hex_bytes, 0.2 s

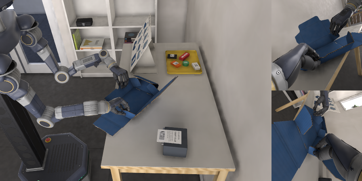R -104 909 884, 59 80 1, 26 -21 94, 0, tips 15 39 124, 20 51 126, 4 52 124, -13 51 122, -28 49 109. L -128 916 1115, 19 86 -47, -71 45 54, 0, tips 15 -38 124, 22 -50 125, 3 -51 125, -12 -51 122, -28 -50 109. Base. Camera 1768, -3 65 76, 100 5 0

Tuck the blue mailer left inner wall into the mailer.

8238078028257E57D2FE980080080080080080080080080080080080080080080082D7FA7FF77F7EC79EFEB800800800800800800800800800800800800800800800800800800
